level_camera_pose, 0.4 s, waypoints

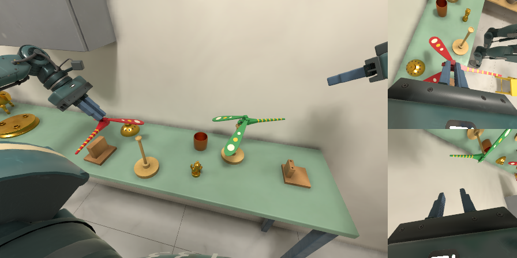R 366 174 409, -38 63 67, -87 -1 -49, 36. L -306 315 450, 59 80 -6, -13 2 -99, 11. Base. Head 30 40. Camera 1297, 0 64 77, 100 0 0
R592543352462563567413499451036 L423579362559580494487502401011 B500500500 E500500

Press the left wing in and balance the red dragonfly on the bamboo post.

R592544352462563567413499451036 L440573353560579511511505401000
